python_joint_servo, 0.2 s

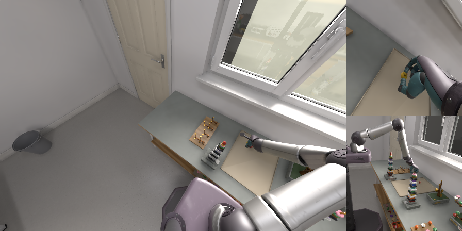R joints 26 67 27 94 39 -22 -61, 623 -33 103, 1 0 -100, 100 -7 1, 8, tips 18 31 106, 18 63 108, 6 45 63, -10 42 56, -22 41 51. Torso joints 775. Base. Camera 2 198 933, 47 37 -80, 61 -79 0
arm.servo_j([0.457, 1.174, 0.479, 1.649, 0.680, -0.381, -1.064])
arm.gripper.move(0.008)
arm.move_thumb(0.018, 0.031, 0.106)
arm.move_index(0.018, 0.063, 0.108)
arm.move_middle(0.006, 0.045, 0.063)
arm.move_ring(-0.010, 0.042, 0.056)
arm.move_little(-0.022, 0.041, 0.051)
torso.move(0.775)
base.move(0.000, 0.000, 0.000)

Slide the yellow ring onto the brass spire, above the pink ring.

arm.servo_j([0.653, 1.019, 0.513, 1.806, 0.598, -0.312, -1.075])
arm.gripper.move(0.000)
arm.move_thumb(0.018, 0.034, 0.104)
arm.move_index(0.019, 0.058, 0.106)
arm.move_little(-0.021, 0.041, 0.051)
